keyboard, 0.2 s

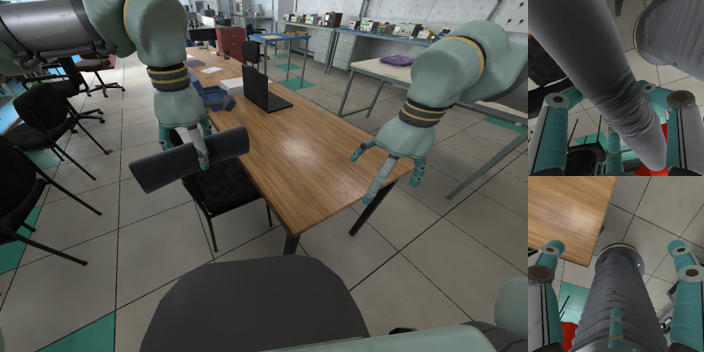R 274 303 295, 0 100 0, 36 0 -93, 142, tips 0 -82 146, 71 41 147, -71 41 147. L -155 254 321, 0 100 0, 61 0 -79, 54, tips 0 38 148, 27 -20 147, -27 -20 147. Base. Head -6 45. Camera 1302, 0 71 70, 100 0 0

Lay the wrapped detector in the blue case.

L> x15 B 0 6 -0.2
